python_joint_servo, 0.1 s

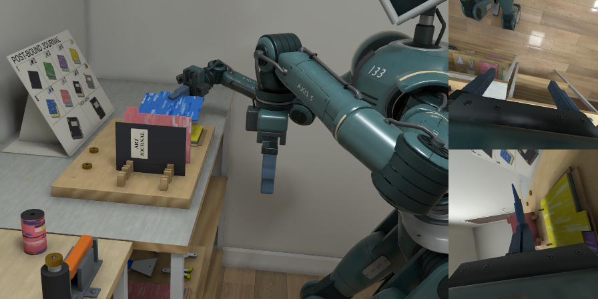R joints 42 34 -1 61 -80 80 12, 617 -308 130, 48 85 -21, 0 -24 -97, 2. L joints 104 77 -80 127 109 -107 53, 320 305 201, -1 -2 -100, 0 100 -2, 110. Torso joints 353. Base. Camera 315 1182 586, 9 -92 -37, -99 -12 5
right.servo_j([0.726, 0.586, -0.019, 1.071, -1.391, 1.396, 0.210])
right.gripper.move(0.002)
left.servo_j([1.822, 1.341, -1.389, 2.218, 1.902, -1.859, 0.934])
left.gripper.move(0.110)
torso.move(0.353)
base.move(0.000, 0.000, 0.000)

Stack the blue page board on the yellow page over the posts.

right.servo_j([0.715, 0.574, -0.009, 0.978, -1.364, 1.408, 0.115])
right.gripper.move(0.000)
